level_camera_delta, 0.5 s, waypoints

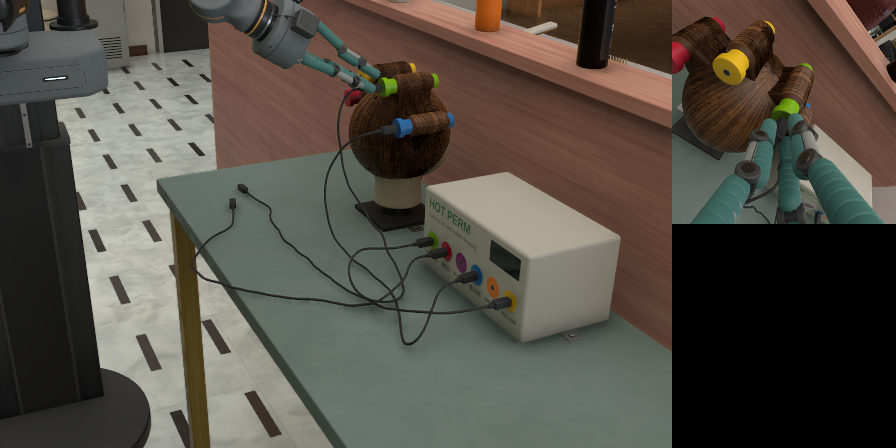R 53 381 1401, 81 53 26, 50 -85 17, 16. Base. Camera 659, 0 42 91, 100 0 0

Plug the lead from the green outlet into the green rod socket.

R499499499500501500484 B500500500
